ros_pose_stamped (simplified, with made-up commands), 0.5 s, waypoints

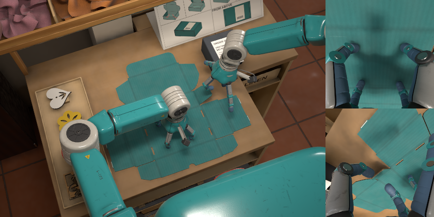R 483 -125 81, -1 17 -99, -3 98 17, 30, tips 0 -22 111, 96 0 108, 0 22 111, -96 0 108. L 410 50 14, 1 -1 -100, -73 68 -1, 97, tips 0 57 123, 56 0 123, 0 -54 123, -59 0 123. Base. Camera -56 225 1168, 43 -13 -89, -33 -94 -2
right_pose: {position: {x: 0.4829, y: -0.1248, z: 0.0814}, orientation: {x: 0.017, y: -0.996, z: -0.085, w: 0.003}}
right_gripper: {position: 0.0304}
right_thumb: {thumb_x: 0.0000, thumb_y: -0.0215, thumb_z: 0.1113}
right_index: {index_x: 0.0962, index_y: 0.0000, index_z: 0.1083}
right_middle: {middle_x: 0.0000, middle_y: 0.0223, middle_z: 0.1115}
right_ring: {ring_x: -0.0964, ring_y: 0.0000, ring_z: 0.1084}
left_pose: {position: {x: 0.4096, y: 0.0498, z: 0.0144}, orientation: {x: -0.399, y: 0.917, z: -0.005, w: 0.002}}
left_gripper: {position: 0.0968}
left_thumb: {thumb_x: 0.0000, thumb_y: 0.0566, thumb_z: 0.1230}
left_index: {index_x: 0.0559, index_y: 0.0000, index_z: 0.1227}
left_middle: {middle_x: 0.0000, middle_y: -0.0536, middle_z: 0.1231}
left_ring: {ring_x: -0.0591, ring_y: 0.0000, ring_z: 0.1229}
base: {forward: 0.0000, left: 0.0000, turn_left: 0.000}

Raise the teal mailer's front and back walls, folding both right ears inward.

right_pose: {position: {x: 0.4195, y: -0.1267, z: 0.0650}, orientation: {x: 0.001, y: -0.999, z: -0.040, w: 0.002}}
right_gripper: {position: 0.0297}
right_index: {index_x: 0.0965, index_y: 0.0000, index_z: 0.1080}
right_middle: {middle_x: 0.0000, middle_y: 0.0221, middle_z: 0.1114}
right_ring: {ring_x: -0.0964, ring_y: 0.0000, ring_z: 0.1086}
left_pose: {position: {x: 0.4090, y: 0.0518, z: 0.0002}, orientation: {x: -0.399, y: 0.917, z: -0.005, w: -0.002}}
left_gripper: {position: 0.1003}
left_thumb: {thumb_x: 0.0000, thumb_y: 0.0574, thumb_z: 0.1233}
left_index: {index_x: 0.0567, index_y: 0.0000, index_z: 0.1231}
left_middle: {middle_x: 0.0000, middle_y: -0.0565, middle_z: 0.1233}
left_ring: {ring_x: -0.0570, ring_y: 0.0000, ring_z: 0.1238}
